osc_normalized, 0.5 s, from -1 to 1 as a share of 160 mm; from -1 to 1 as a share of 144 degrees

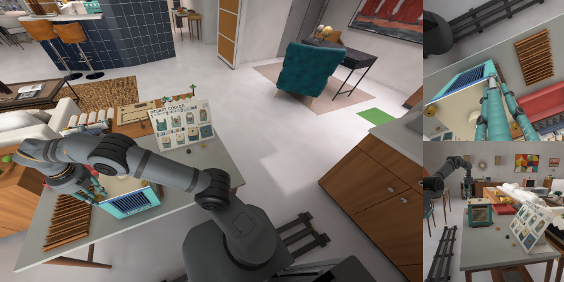R 430 487 243, -1 1 -100, -32 95 1, 36. Base. Camera 13 139 875, 62 -25 -74, -37 -93 0

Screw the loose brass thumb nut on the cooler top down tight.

[-0.001, 0.000, -0.002, -0.003, 0.000, -0.387, 1.00, 0.000, 0.000, 0.000]
